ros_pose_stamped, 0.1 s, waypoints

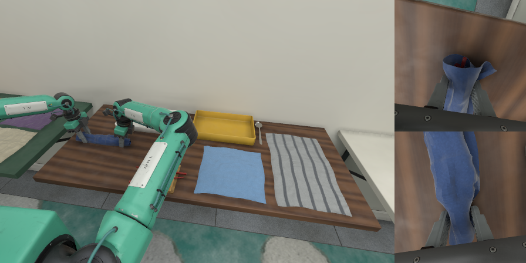R 692 -26 15, 1 21 -98, 100 -4 0, 35. L 700 164 15, -1 -21 -98, 100 -4 -1, 35. Base. Camera -41 -431 698, 78 4 -62, 8 -100 4
right_pose: {position: {x: 0.6922, y: -0.0265, z: 0.0155}, orientation: {x: -0.716, y: -0.690, z: -0.076, w: 0.072}}
right_gripper: {position: 0.0350}
left_pose: {position: {x: 0.7001, y: 0.1638, z: 0.0154}, orientation: {x: 0.717, y: 0.689, z: -0.080, w: 0.073}}
left_gripper: {position: 0.0353}
base: {forward: 0.0000, left: 0.0000, turn_left: 0.000}

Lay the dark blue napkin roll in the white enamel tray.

right_pose: {position: {x: 0.6924, y: -0.0266, z: 0.0160}, orientation: {x: -0.716, y: -0.690, z: -0.073, w: 0.072}}
right_gripper: {position: 0.0325}
left_pose: {position: {x: 0.6998, y: 0.1634, z: 0.0152}, orientation: {x: 0.717, y: 0.689, z: -0.078, w: 0.073}}
left_gripper: {position: 0.0327}
base: {forward: -0.0003, left: 0.0006, turn_left: 0.000}
